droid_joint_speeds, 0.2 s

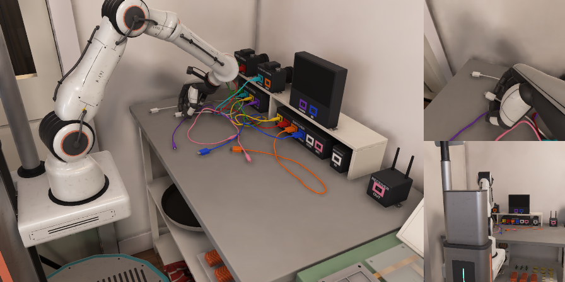R joints -14 31 97 23 83 -109, 493 282 866, -43 5 -90, 11 99 0, 12, tips 24 43 154, 25 91 157, 9 62 106, -14 57 94, -30 56 84. Torso joints 436. Base. Camera 55 -946 1504, 36 78 -51, 91 -42 -1

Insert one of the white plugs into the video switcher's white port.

[-0.01, 0.05, 0.00, 0.03, -0.04, -0.02, 0.91, 0.000, 0.000, 0.000, 0.000, 0.000, 0.000, 0.000, 0.000, 0.000, 0.000, 0.000, 0.000, 0.000, 0.000, 0.000, 0.000, 0.000, 0.000, 0.00]
